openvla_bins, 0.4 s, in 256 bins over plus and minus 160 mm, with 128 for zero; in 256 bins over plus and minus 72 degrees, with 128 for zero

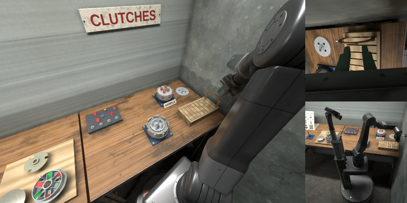R 423 -54 696, -3 36 93, 44 84 -31, 23. Base. Head 50 45. Camera 1476, 0 -71 -71

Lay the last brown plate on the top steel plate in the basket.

128 128 129 128 128 128 52 128 128 128 128 128
